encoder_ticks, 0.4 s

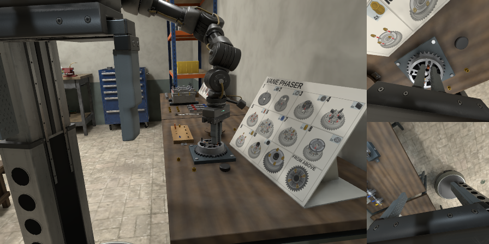R joints 121 73 -133 130 -75 -1 -131, 349 -451 296, 0 0 -100, -100 -9 0, 110. L joints 69 19 -110 89 -63 -19 -48, 454 149 64, 0 0 -100, -46 -89 0, 14. Torso joints 889. Base. Camera 493 -627 352, -19 94 -27, 98 19 -3
3423,2877,540,3527,1199,2034,553,110,2836,2261,801,3065,1328,1829,1502,14,889,0,0,2048

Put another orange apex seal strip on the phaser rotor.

3423,2877,539,3527,1199,2034,552,110,2843,2261,804,3075,1317,1829,1514,14,889,0,0,2048
